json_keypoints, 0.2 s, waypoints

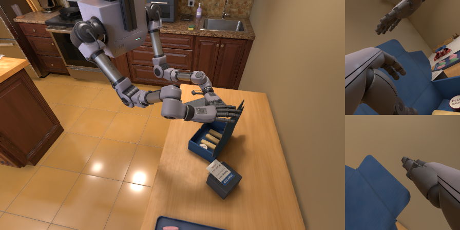R 695 -94 288, 44 37 -82, 63 52 57, 30, tips 55 104 74, 30 143 97, 5 154 102, -20 144 98, -44 123 85. L 618 53 164, 52 -47 -71, -53 47 -70, 66, tips 15 -6 124, 24 -87 125, 5 -87 125, -11 -40 66, -27 -38 59. Base. Camera 866 -623 858, -43 56 -71, 79 62 0
{"right": {"points": [642.8, -138.4, 386.1, 679.7, -106.7, 273.6, 711.0, -80.9, 302.1], "thumb": [55.3, 103.8, 73.9], "index": [30.3, 143.3, 96.7], "middle": [5.0, 153.6, 102.2], "ring": [-20.1, 144.5, 97.5], "little": [-44.4, 122.7, 84.9]}, "left": {"points": [554.9, 109.6, 248.9, 595.0, 73.7, 133.3, 640.6, 33.0, 193.8], "thumb": [14.6, -6.0, 124.2], "index": [24.1, -86.8, 125.4], "middle": [5.0, -87.3, 125.5], "ring": [-11.3, -39.9, 65.9], "little": [-27.1, -37.7, 59.1]}, "base": [0.0, 0.0, 0.000]}

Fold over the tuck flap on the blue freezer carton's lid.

{"right": {"points": [643.7, -141.0, 386.8, 680.8, -109.3, 274.4, 712.0, -83.6, 302.8], "thumb": [55.0, 104.1, 73.9], "index": [30.5, 143.3, 96.4], "middle": [5.0, 153.5, 102.2], "ring": [-19.6, 144.3, 97.4], "little": [-44.3, 123.1, 83.7]}, "left": {"points": [556.2, 106.5, 249.3, 596.3, 70.5, 133.6, 642.3, 29.7, 194.7], "thumb": [14.8, -5.3, 124.2], "index": [24.3, -86.4, 125.4], "middle": [5.0, -86.7, 125.5], "ring": [-11.5, -39.9, 65.3]}, "base": [-5.0, 11.3, 0.019]}
